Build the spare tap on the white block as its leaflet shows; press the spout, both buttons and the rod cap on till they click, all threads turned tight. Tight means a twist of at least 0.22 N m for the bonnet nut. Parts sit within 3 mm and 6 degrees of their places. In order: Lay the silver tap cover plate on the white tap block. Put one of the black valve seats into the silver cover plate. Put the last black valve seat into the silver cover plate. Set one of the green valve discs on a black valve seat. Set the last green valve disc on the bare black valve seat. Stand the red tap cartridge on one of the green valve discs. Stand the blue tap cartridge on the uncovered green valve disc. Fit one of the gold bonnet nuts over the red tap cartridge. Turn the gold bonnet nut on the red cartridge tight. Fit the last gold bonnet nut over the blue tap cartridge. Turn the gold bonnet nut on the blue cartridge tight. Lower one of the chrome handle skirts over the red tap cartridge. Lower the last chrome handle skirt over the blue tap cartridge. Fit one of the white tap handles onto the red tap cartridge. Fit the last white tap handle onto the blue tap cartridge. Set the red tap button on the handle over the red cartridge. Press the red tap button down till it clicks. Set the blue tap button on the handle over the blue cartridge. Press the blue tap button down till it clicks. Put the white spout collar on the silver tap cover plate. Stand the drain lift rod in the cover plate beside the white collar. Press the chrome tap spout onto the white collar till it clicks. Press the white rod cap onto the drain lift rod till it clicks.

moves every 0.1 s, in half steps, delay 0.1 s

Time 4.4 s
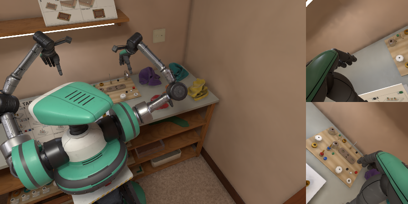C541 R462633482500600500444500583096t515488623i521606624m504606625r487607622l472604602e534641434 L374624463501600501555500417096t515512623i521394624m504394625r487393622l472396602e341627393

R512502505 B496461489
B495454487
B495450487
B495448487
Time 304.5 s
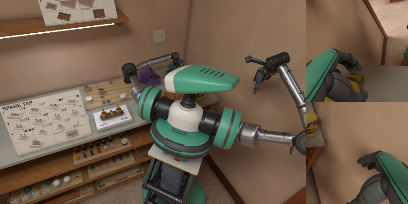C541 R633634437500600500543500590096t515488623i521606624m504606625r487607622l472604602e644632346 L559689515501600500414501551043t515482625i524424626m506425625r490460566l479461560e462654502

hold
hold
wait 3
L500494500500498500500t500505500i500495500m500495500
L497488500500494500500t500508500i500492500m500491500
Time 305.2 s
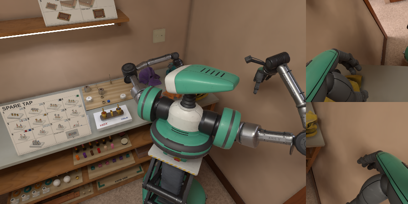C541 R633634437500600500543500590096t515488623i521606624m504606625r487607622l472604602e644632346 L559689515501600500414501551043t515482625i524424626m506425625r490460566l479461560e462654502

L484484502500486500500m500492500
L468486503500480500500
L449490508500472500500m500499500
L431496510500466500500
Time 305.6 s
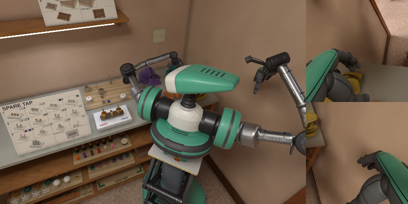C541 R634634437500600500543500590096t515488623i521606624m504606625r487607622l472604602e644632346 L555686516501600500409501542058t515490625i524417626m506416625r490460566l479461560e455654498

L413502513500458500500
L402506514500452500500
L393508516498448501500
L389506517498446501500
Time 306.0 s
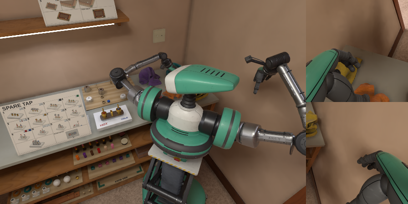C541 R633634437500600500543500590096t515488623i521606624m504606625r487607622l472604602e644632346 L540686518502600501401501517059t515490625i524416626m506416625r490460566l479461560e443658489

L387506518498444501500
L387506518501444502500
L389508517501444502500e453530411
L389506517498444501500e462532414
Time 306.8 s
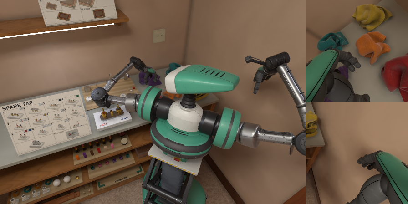C541 R633633437500600500543500590096t515488623i521606624m504606625r487607622l472604602e644632346 L491689526501600501422501438059t515490625i524416626m506416625r490460566l479461560e422670448

L388512519500444500500
L388512519500444503500e497512448
L388510519500444503500e499510458
L387512518500444503500e500506463
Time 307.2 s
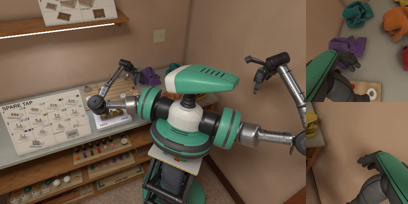C541 R633634437500600500543500590096t515488623i521606624m504606625r487607622l472604602e644632346 L468692530501600501452501412059t515490625i524416626m506416625r490460566l479461560e421673437

L387514518501444502500e501500467
L389516517500444500500e501500474
L390516518498444501500e500498483
L390516518500444503500
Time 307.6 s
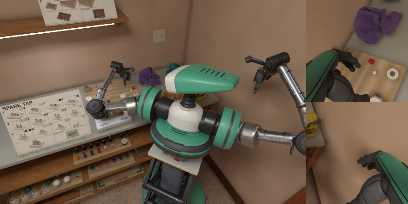C541 R633634437500600500543500590096t515488623i521606624m504606625r487607622l472604602e644632346 L445695534501600501490501401059t515490625i524416626m506416625r490460566l479461560e421673431

L391518520500444503500
L390520518501444502500
L390520518501444502500e498492511
L388520519501444502500e498494521
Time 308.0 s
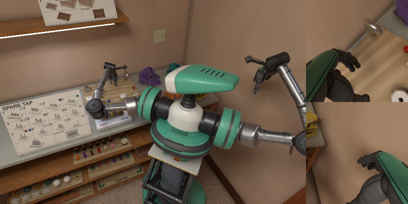C541 R633633437500600500543500590096t515488623i521606624m504606625r487607622l472604602e644632346 L422699538500600500529500404059t515490625i524416626m506416625r490460566l479461560e421671432

L389520521498444501500e498490531
L391522520498444501500e499490543
L391520520500444503500e500488544
L391520520500444503500e503494555
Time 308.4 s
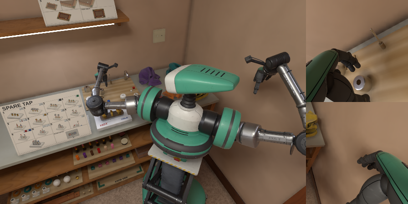C541 R633634437500600500543500590096t515488623i521606624m504606625r487607622l472604602e644632346 L399703541501600500564499423059t515490625i524416626m506416625r490460566l479461560e420669439

L389518521501444502500
L392522521501444502500
L402518519500450503500
L419516517500458503500
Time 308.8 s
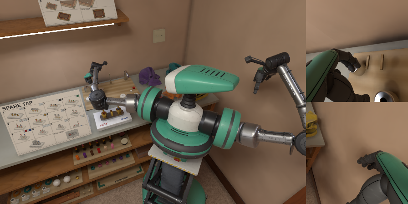C541 R633633437500600500543500590096t515488623i521606624m504606625r487607622l472604602e644632346 L377707545501600500589499454059t515490625i524416626m506416625r490460566l479461560e422667453

L436514514501466502500
L451514511501474502500
L471512508498482501500
L487512507498488501500
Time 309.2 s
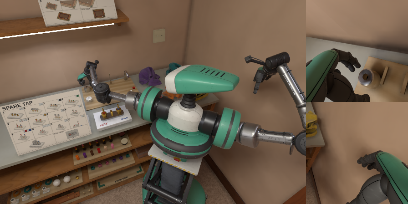C541 R633634437500600500543500590096t515488623i521606624m504606625r487607622l472604602e644632346 L364710547501600500597500475059t515490625i524416626m506416625r490460566l479461560e426665464

hold
hold
hold
hold
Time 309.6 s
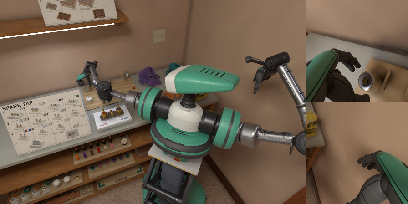C541 R633634437500600500543500590096t515488623i521606624m504606625r487607622l472604602e644632346 L363711548500600500598500478059t515490625i524416626m506416625r490460566l479461560e426665466

L501504504
L500510510501500502500
L501520512
L500528507
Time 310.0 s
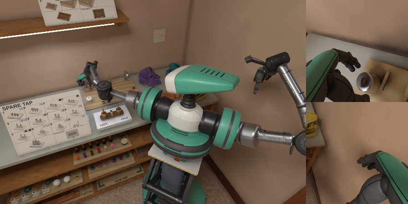C541 R633634437500600500543500590096t515488623i521606624m504606625r487607622l472604602e644632346 L363713549500600500598500478059t515490625i524416626m506416625r490460566l479461560e427665466

L501528502
L500522500
L500516500
L500510500
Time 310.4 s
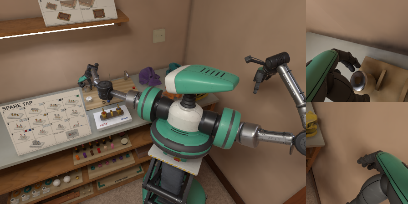C541 R633633437500600500543500590096t515488623i521606624m504606625r487607622l472604602e644632346 L363718549500600500598500478059t515490625i524416626m506416625r490460566l479461560e427665468

hold
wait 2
Lt500495500i500505500m500505500
hold
Li500505500m500505500
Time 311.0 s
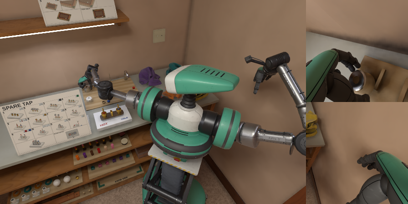C541 R633634437500600500543500590096t515488623i521606624m504606625r487607622l472604602e644632346 L363719549499600500598501478058t515489625i524417626m506417625r490460566l479461560e427665467

Lt500496500i500505500m500505500
Lt500496500i500505500m500505500
Lt500496500i500505500m500505500
Lt500496500i500506500m500505500
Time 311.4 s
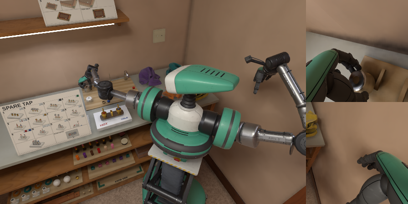C541 R633634437500600500543500590096t515488623i521606624m504606625r487607622l472604602e644632346 L363719549499600500598501478044t515483625i524425626m506424626r490460566l479461560e427665467

Lt500500499i500506500m500501500
Lt500499500i500501500m500501500
Lt500491499i499502499m500503499r500500499l500500499
Lt501483498i499505499m500507498r500500497l501500497
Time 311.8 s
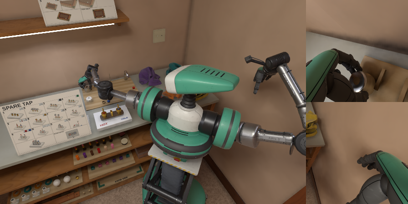C541 R633634437500600500543500590096t515488623i521606624m504606625r487607622l472604602e644632346 L363719549499600500598501478042t515484625i524428626m506426626r490460566l479461560e427665467

Lt501480496i499508498m500509497
Li499509498r500500497l501499497
Lt501481496i499510498m500511497r500500497l501499497
L500498500r500500497
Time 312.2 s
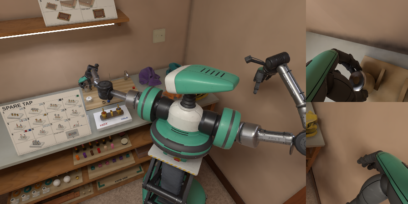C541 R633634437500600500543500590096t515488623i521606624m504606625r487607622l472604602e644632346 L363719549499600500598501478039t516481625i524428625m506426625r490460563l479461556e427665467

L500494500r500500497l500500498
L500488500r500500497l500500498
L500480500
L503472498502502499500r500499498l500499498
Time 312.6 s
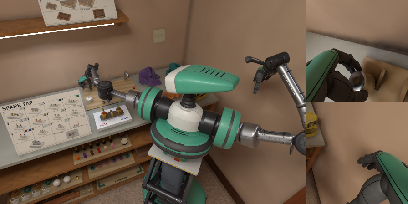C541 R633634437500600500543500590096t515488623i521606624m504606625r487607622l472604602e644632346 L363717549499600500598501478039t516481625i524428625m506427625r490460559l479460553e427665467

L508464497502506499500
L521462495500510500500
L539466492498512501500r499499499l500499499
L553470488500516500500
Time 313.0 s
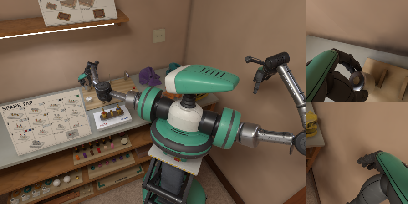C541 R633633437500600500543500590096t515488623i521606624m504606625r487607622l472604602e644632346 L367710548499600500596501473039t516481625i524428625m506427625r490459558l479459552e425665462

L565472485500518500500e482510444
L576470482500520500500r500499499
L585468481499522498500
L592466477499526498500
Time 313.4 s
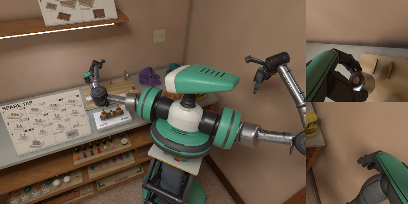C541 R633633437500600500543500590096t515488623i521606624m504606625r487607622l472604602e644632346 L379705546499600501592502462039t516481625i524428625m506427625r490458557l478459551e422666453

L600464477499528498500
L603462475499528498500e495512456
L604464476499528498500
L604464476499528498500
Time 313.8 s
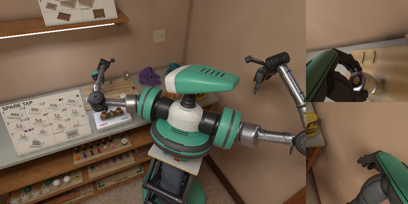C541 R633634437500600500543500590096t515488623i521606624m504606625r487607622l472604602e644632346 L399698541499600501584502445039t516481625i524428625m506427625r490458556l478459551e421667443

L606466475499530498500
L606468475499530498500
L606470475499528498500e500508490
L607472477499528498500e500506497
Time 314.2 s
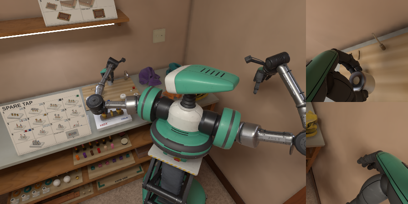C541 R633633437500600500543500590096t515488623i521606624m504606625r487607622l472604602e644632346 L423690535498600501569502428039t516481625i524428625m506427625r490458556l478459551e420669437

L608474476499528498500e501508504
L608474476499528498500
L608474476498530497500
L602476478498528497500
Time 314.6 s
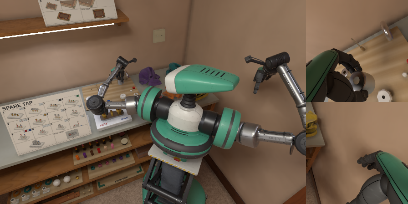C541 R633634437500600500543500590096t515488623i521606624m504606625r487607622l472604602e644632346 L444685530499600501554502416039t516481625i524428625m506427625r490458556l478459551e420669438

L590478481499524498500
L575484485499520498500
L559490487499516498500e502502523
L542496489499512498500
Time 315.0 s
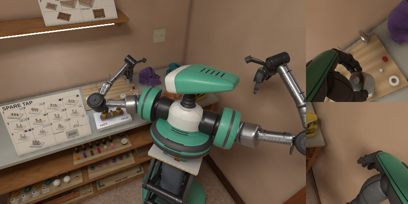C541 R633634437500600500543500590096t515488623i521606624m504606625r487607622l472604602e644632346 L460682526499600501541501409039t516481625i524428625m506427625r490458556l478459551e421669442

L524502495500508500500
L509506499
hold
L500502500499500498500
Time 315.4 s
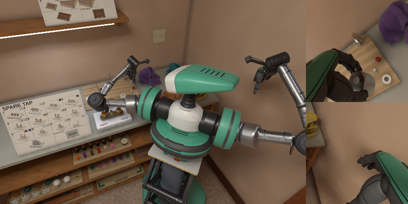C541 R633634437500600500543500590096t515488623i521606624m504606625r487607622l472604602e644632346 L463682525499600501538501408039t516481625i524428625m506427625r490458556l478459551e421669443

hold
hold
B500500503
L500498500 B498499514
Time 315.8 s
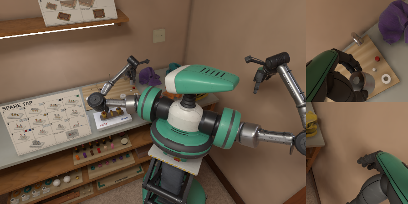C541 R633634437500600500543500590096t515488623i521606624m504606625r487607622l472604602e644632346 L463682525500600501538501408039t516481625i524428625m506427625r490458556l478459551e421669443

B496497529
B494495545
B492494557
B491493567
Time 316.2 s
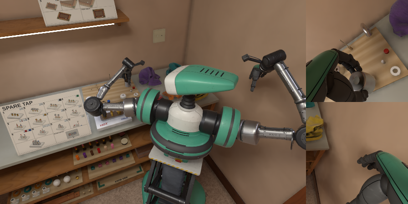C541 R629634445500600500532500595096t515488623i521606624m504606625r487607622l472604602e650632356 L450682513499600500548501413039t516481625i524428625m506427625r490458556l478459551e417669427

B490492574
B490492577
B490492576
B491492571
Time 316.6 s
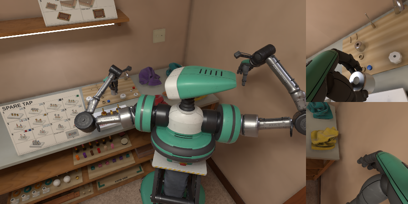C541 R620634457500600500514500599096t515488623i521606624m504606625r487607622l472604602e656632370 L431682491499600500564501423039t516481625i524428625m506427625r490458556l478459551e415669404

B492493564
B493495553
B495496539
B497498523
